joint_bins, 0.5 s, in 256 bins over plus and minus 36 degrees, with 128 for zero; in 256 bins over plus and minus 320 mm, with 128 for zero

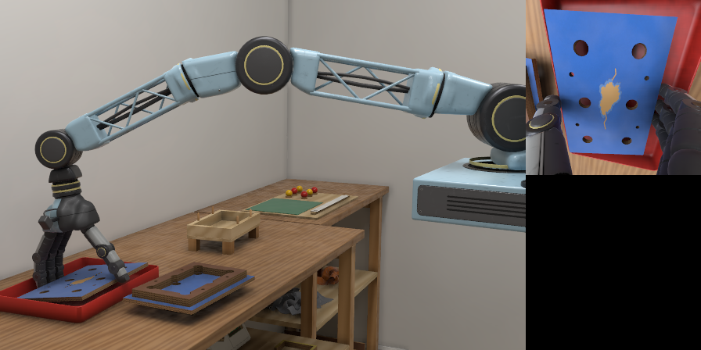R joints -27 74 2 44 0 71 19, 830 427 41, -15 -3 -99, 98 15 -15, 152, tips 0 -101 172, 30 82 178, 0 82 178, -30 82 178. Torso joints 527. Camera -265 1536 495, 50 -85 -15, -86 -50 0

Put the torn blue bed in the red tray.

128 129 128 127 128 128 128 255 128 126 127 128 132 128 128 132 128 128 132 128 128
